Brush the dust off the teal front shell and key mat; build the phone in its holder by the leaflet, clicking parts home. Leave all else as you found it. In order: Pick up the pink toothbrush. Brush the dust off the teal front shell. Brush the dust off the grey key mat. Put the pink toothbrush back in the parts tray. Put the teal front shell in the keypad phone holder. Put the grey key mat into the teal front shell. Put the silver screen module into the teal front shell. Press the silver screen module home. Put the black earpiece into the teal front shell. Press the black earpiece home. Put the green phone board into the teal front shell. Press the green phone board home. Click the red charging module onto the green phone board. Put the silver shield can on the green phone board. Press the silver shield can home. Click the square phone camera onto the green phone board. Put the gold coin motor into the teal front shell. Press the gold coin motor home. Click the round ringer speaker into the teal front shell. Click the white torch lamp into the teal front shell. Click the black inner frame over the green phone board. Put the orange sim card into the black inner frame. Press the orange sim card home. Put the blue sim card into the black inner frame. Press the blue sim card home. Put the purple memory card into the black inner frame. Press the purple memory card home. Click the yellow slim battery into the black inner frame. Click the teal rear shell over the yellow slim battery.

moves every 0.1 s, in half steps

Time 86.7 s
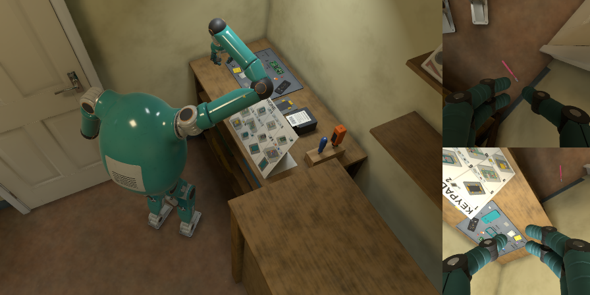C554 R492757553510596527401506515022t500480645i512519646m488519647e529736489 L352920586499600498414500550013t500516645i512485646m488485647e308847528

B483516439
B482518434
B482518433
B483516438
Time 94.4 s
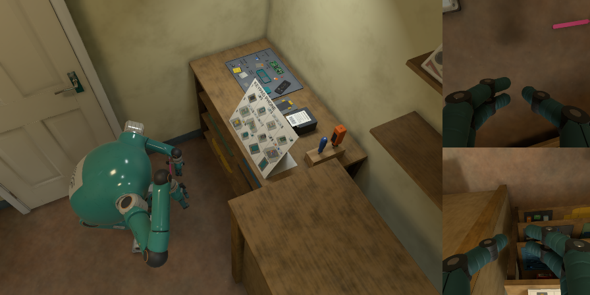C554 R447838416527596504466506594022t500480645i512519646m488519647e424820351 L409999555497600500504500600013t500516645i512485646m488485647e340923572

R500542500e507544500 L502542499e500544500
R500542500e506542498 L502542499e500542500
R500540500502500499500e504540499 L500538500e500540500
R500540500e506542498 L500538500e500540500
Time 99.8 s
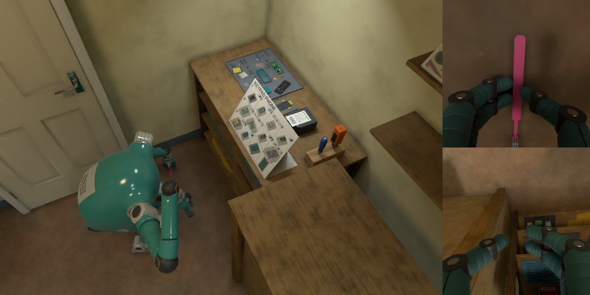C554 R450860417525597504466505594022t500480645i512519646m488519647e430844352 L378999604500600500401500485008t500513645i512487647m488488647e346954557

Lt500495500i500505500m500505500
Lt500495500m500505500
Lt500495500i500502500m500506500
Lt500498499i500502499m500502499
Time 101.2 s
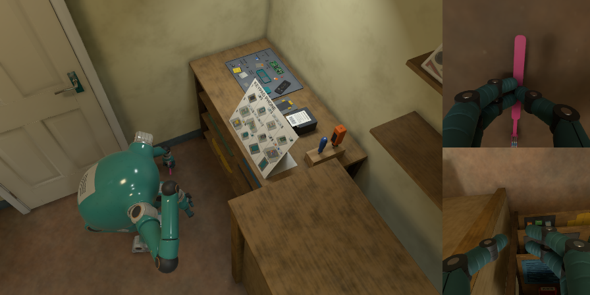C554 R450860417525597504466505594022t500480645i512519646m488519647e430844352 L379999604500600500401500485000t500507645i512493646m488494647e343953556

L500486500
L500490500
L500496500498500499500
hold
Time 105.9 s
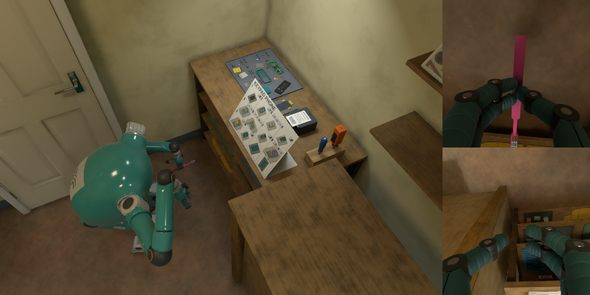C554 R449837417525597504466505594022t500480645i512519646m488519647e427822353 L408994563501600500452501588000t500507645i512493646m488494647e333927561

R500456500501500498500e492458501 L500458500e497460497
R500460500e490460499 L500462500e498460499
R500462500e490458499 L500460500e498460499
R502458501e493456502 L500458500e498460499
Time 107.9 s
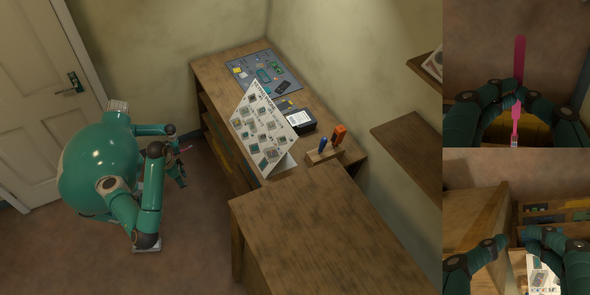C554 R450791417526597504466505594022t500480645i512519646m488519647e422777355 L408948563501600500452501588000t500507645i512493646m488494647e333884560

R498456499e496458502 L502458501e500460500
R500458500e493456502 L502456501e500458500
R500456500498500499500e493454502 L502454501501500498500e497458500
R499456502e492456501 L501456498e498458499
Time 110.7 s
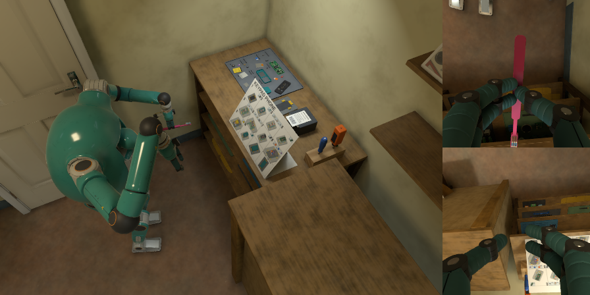C554 R450761417525597504466505594022t500480645i512519646m488519647e413744356 L409886570502600500476501597000t500507645i512493646m488494647e335833587

L509400523500524500500e523428565
L509398523498524499500e523412568
L507402522497524500500e521404564
L510398522498524499500e521400555
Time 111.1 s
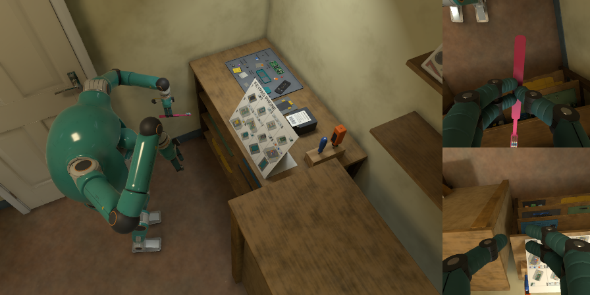C554 R450760417525597504466505594022t500480645i512519646m488519647e413744356 L411864574502600499495501600000t500507645i512493646m488494647e340815601

L509400523500522500500e517396547
L507400522500522500500e516410533
L510398522498524499500e509410526
L509404521497524500500e509408521
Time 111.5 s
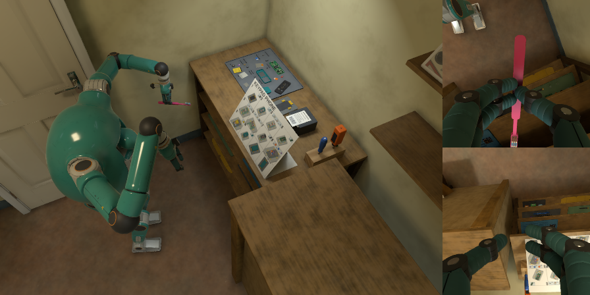C554 R450760417525597504466505594022t500480645i512519646m488519647e413744356 L412842579502600499512501599000t500507645i512493646m488494647e343794609

L507412519500520500500e507420514
L507426517500516500500e501428508
L505448512500512500500e502446504
L503464508500508500500
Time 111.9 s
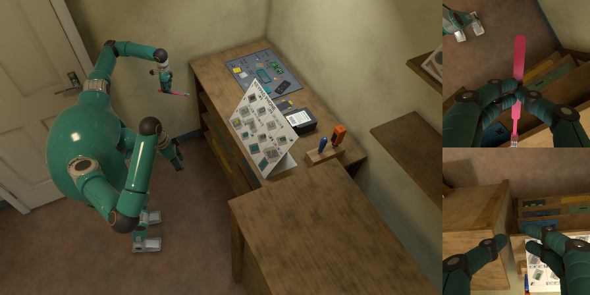C554 R450760417525597504466505594022t500480645i512519646m488519647e412744356 L414825582502600499525501597000t500507645i512493646m488494647e344778611

L502484504
L500492503500502500500
hold
hold
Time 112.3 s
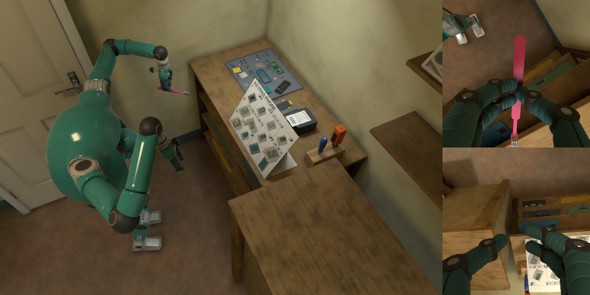C554 R450760417525597504466505594022t500480645i512519646m488519647e413744356 L414823583502600498528501596000t500507645i512493646m488494647e344777611

hold
B502504496
B506511489
B510518480
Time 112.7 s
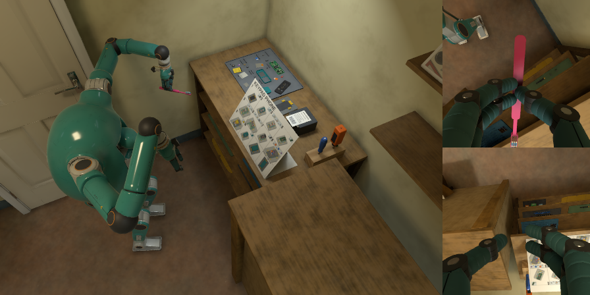C554 R450760417525597504468504595022t500480645i512519646m488519647e412744357 L417823584502600499530501596000t500507645i512493646m488494647e347777613

L503504505498500499500 B513524473
B515529469
B517531466
B517532466
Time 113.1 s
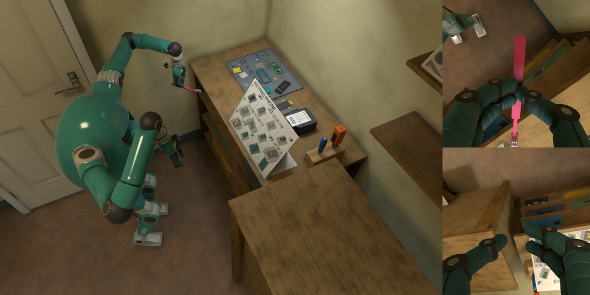C554 R450760421525597501478505597022t500480645i512519646m488519647e407744364 L434823590502600498539501592000t500507645i512493646m488494647e365777625

B516530467
B515527470
B512522476
B508515483
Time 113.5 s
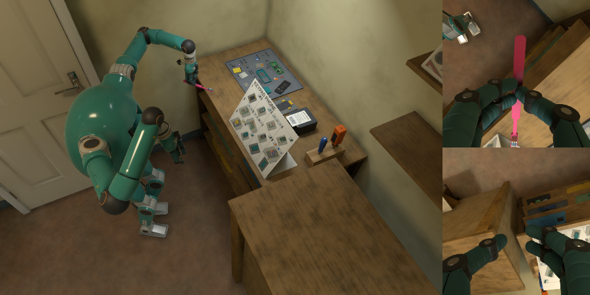C554 R451760424525597499486505599022t500480645i512519646m488519647e402744371 L449824594502600497546501589000t500507645i512493646m488494647e384777635

B504508491
B502504495
B502506493
B503513486
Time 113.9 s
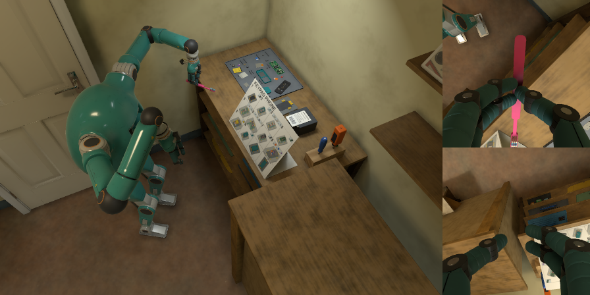C554 R450760424525597499488504599022t500480645i512519646m488519647e401744373 L452823594502600498549501587000t500507645i512493646m488494647e389777637

B505521478
B507527472
B509531468
B509533466
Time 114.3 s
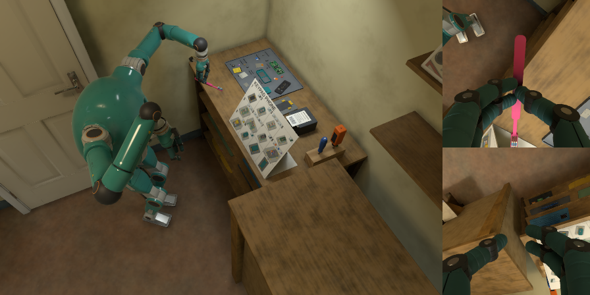C554 R448760429525597496497505600022t500480645i512519646m488519647e395744381 L465823598502600497556501583000t500507645i512493646m488494647e404777645

B509533466
B509531468
B508527471
B506522476
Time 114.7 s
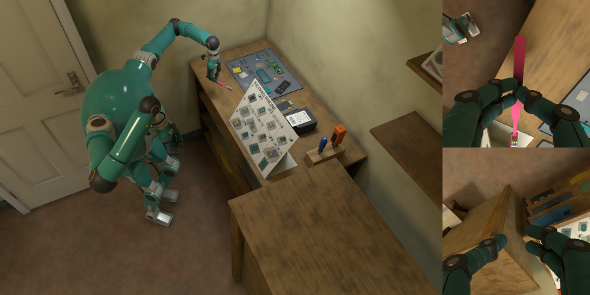C554 R446760433525597494506505600022t500480645i512519646m488519647e388744391 L479824600501600497564501577000t500507645i512493646m488494647e424777653

B504516482
B502510490
B501504496
B500505495
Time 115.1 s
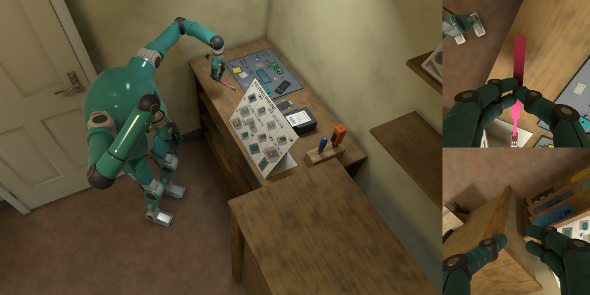C554 R446760434524597493509505599022t500480645i512519646m488519647e386744395 L483823600501600497566501575000t500507645i512493646m488494647e432777655

B500512488
B501520481
B501526475
B502530471
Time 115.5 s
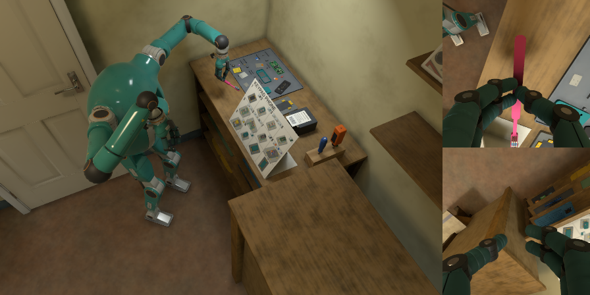C554 R443760439524597492515505599022t500480645i512519646m488519647e382744401 L491823601501600497570501571000t500507645i512493646m488494647e441777659

B502532469
B502533468
B501532469
B501529471
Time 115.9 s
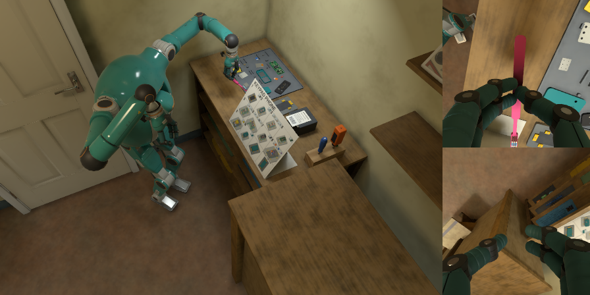C554 R440760445523597489525505597022t500480645i512519646m488519647e375744414 L503824603501600497577501564000t500507645i512493646m488494647e459777665

B501525475
B501520481
B501513487
B500506494
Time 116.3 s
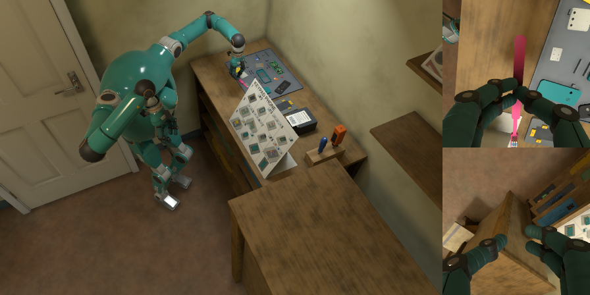C554 R438760449522597488530505595022t500480645i512519646m488519647e372744423 L510824603501600497580501560000t500507645i512493646m488494647e471777668

B499504496
B498508492
B498515485
B497522478
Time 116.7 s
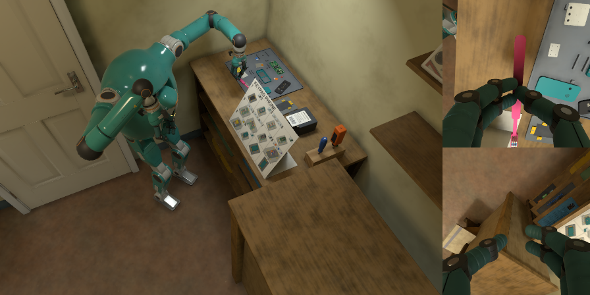C554 R436760451522597488533504594022t500480645i512519646m488519647e370744426 L513823603501600497582501557000t500507645i512493646m488494647e475777669

B495528473
B494532469
B495533467
B495533467
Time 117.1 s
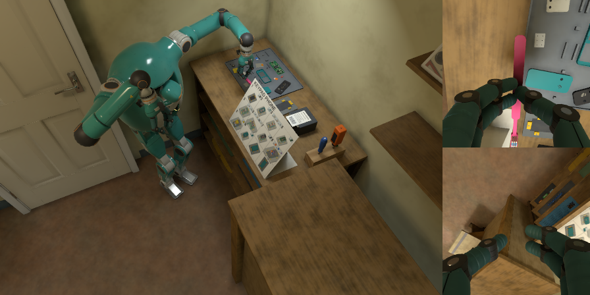C554 R431760461521597485542505591022t500480645i512519646m488519647e363744441 L522823604500600497587501549000t500507645i512493646m488494647e490777673

B495532469
B495528472
B496523476
B497517482
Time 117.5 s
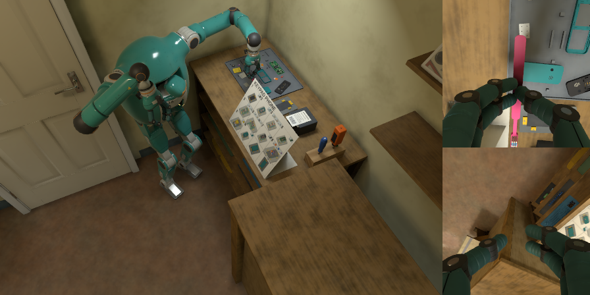C554 R428760468519597484549505587022t500480645i512519646m488519647e358744455 L530823604500600497591501542000t500507645i512493646m488494647e505777675

B498511489
hold
hold
hold
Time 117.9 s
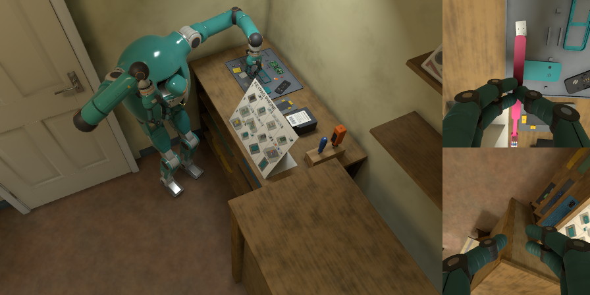C554 R428760469519597484550505586022t500480645i512519646m488519647e357744458 L532823604500600497591501541000t500507645i512493646m488494647e508777676

hold
hold
hold
E509490
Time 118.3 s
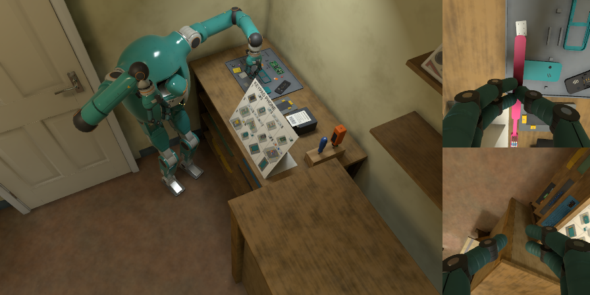C554 R428760469519597484550505586022t500480645i512519646m488519647e357744458 L532823604500600497591501541000t500507645i512493646m488494647e508777676

E529466
E552439
E564425
E557434
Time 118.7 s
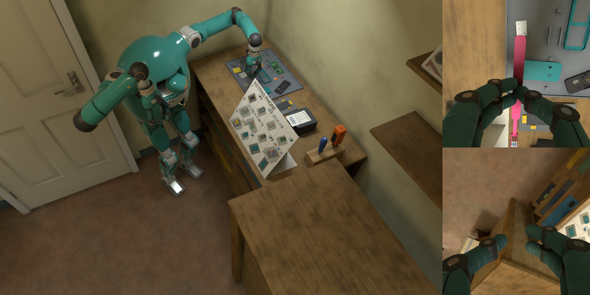C554 R428760469519597484550505586022t500480645i512519646m488519647e357744458 L532823604500600497591501541000t500507645i512493646m488494647e508777676

hold
hold
hold
hold
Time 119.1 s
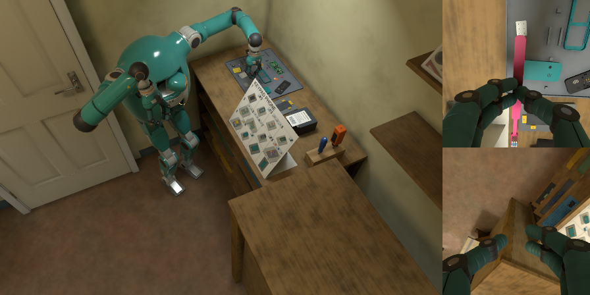C554 R428760469519597484550505586022t500480645i512519646m488519647e357744458 L532823604500600497591501541000t500507645i512493646m488494647e508777676

hold
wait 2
L520510517
L543520537
L565532554
